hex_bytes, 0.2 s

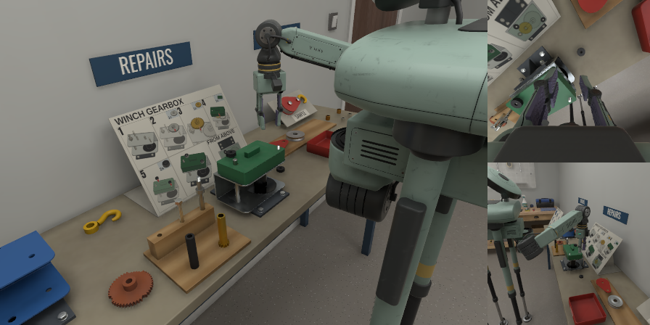R 61 336 899, -1 100 1, 98 1 20, 39. Base. Camera 536, -3 47 88, 100 5 0

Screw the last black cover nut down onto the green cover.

8939239218017FE3B8AD4800800800
